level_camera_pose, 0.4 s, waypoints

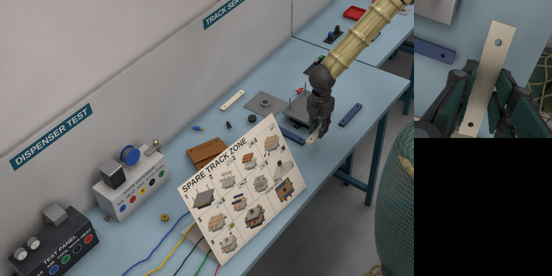R 256 1334 1339, 0 100 0, 78 0 -63, 23. Base. Camera 1440, -8 70 71, 99 11 0
R564833585500600500578500437023 B500500500

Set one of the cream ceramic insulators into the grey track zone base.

R563815616500600501576500436000
